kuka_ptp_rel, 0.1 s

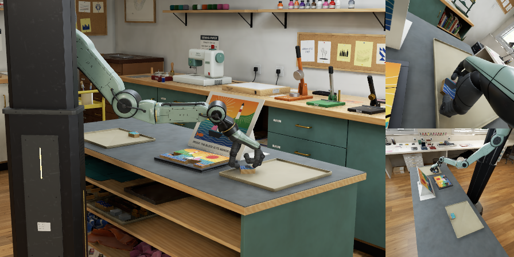R joints 92 33 59 11 -57 -18, 111 -712 18, 0 0 -100, 24 -97 0, 31, tips 21 21 131, 21 91 132, 8 52 90, -13 48 80. Torso joints 724. Base. Camera -2019 -658 599, 98 7 -20, 7 -100 0

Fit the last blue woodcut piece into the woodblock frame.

GRIP(28.1)
SET_thumb({thumb_x 0.5, thumb_y 3.3, thumb_z -1.4})
SET_index({index_x 0.7, index_y -2.0, index_z -1.0})
